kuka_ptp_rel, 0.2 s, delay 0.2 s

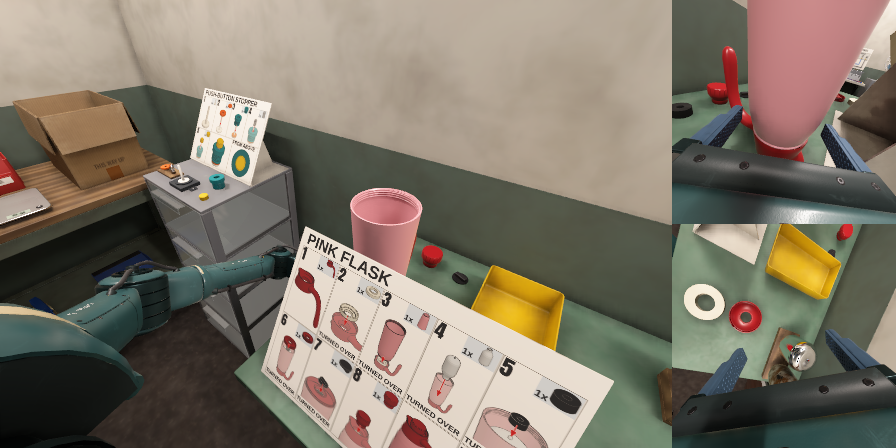R joints 127 82 -102 106 -73 92 -86, 415 -384 352, 28 23 -93, 87 34 35, 110. L joints 46 39 -69 56 -14 63 -117, 544 154 76, 22 -97 -6, -98 -22 0, 110. Torso joints 419. Base. Head 24 36. Camera 109 35 562, 74 33 -59, 40 -91 0

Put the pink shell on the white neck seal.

L: PTP_REL {A1 0.41, A2 1.86, A3 0.48, A4 -2.45, A5 -0.32, A6 5.20, A7 0.26}
